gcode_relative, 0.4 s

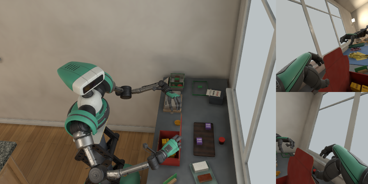R 577 -171 316, 26 75 -61, 63 34 69, 49, tips 15 15 124, 24 79 125, 6 79 125, -10 40 66, -21 39 60. L 555 156 275, 22 -67 -71, -66 44 -62, 53, tips 15 -13 125, 24 -80 125, 6 -80 126, -10 -40 66, -21 -39 59. Base. Camera 658 -1231 1607, -19 75 -64, 98 17 -10

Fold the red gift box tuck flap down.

T1 G91 G1 X10.5 Y25.5 Z-15.5 A0.0 B0.0 C0.0 S51.8
T1 M100 (ring) 0.1 -0.9 -0.6
T2 G91 G1 X31.3 Y-14.6 Z16.0 A-6.6 B-1.8 C0.3 S52.3
